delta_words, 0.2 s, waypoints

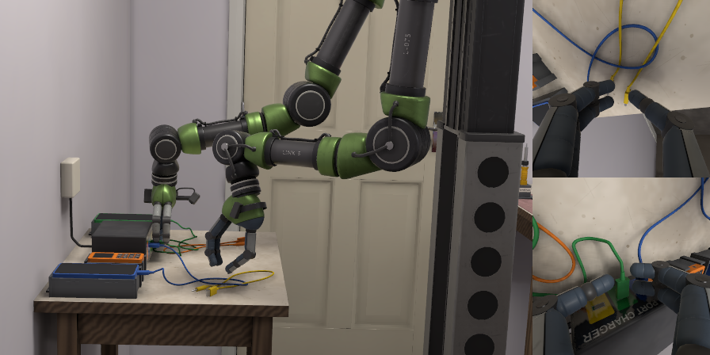R -227 493 1851, 2 89 -46, 7 -46 -89, 18, tips 0 -17 129, 12 18 131, -12 19 131. L -72 467 1631, -34 94 -1, 83 29 -48, 17, tips 0 18 146, 12 -16 146, -12 -16 147. Base. Camera 1347, 1 17 98, 100 -3 0

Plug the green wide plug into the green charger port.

R right 7 down 1 near 1 tipnear 3 cw 2 tipright 1 open 1t500499500i500499500m500498500 L right 0 close 1t500500500i500500500m500500500
